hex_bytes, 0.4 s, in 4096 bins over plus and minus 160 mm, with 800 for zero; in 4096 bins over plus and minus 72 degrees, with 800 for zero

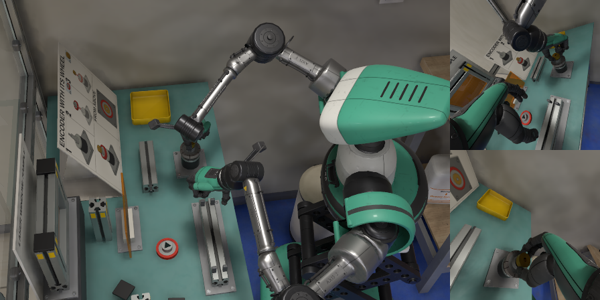R -45 1392 1122, 0 100 0, 14 0 99, 22, tips 16 29 123, 24 68 125, 5 65 124, -10 40 63, -21 39 57. L 16 1299 876, 0 100 0, 86 0 -52, 68, tips 15 -5 124, 24 -88 126, 6 -89 126, -10 -40 66, -22 -39 60. Base. Camera 1502, 3 78 62, 100 -4 0

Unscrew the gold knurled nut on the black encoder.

80B80D8027FE7FF2B8EBD7D872988B80986A83D7FE85483E8028037C880080D7E9800800800800800800493800800800800800800800800800800800800800800800800800800
